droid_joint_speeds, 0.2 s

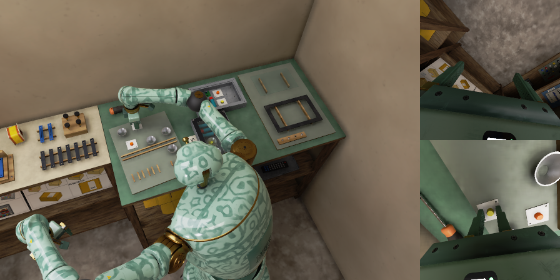R joints 116 24 -82 67 132 -124 40, 684 -164 823, 0 -1 -100, -74 67 0, 26. L joints 6 126 11 99 151 -92 42, 525 440 880, 0 -1 -100, -1 100 -1, 110. Torso joints 92. Base. Camera -64 423 2138, 27 -46 -85, -82 -57 5

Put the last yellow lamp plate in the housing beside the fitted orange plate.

[0.00, -0.01, 0.00, -0.03, 0.00, -0.01, -0.01, 0.92, 0.00, 0.00, 0.00, 0.00, 0.00, 0.00, 0.00, 0.00, 0.000, 0.000, 0.000, 0.00]
